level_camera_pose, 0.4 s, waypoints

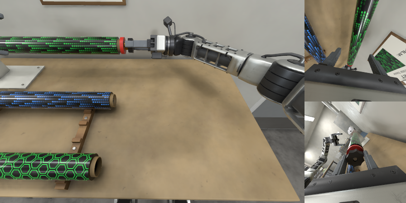R -78 239 449, -100 0 1, 1 60 80, 49. L -413 161 364, 44 61 65, 2 -74 68, 84. Base. Head 0 51. Camera 389, 0 78 63, 100 0 0
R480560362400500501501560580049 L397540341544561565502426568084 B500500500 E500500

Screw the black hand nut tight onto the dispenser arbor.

R480560362400501501501600503039
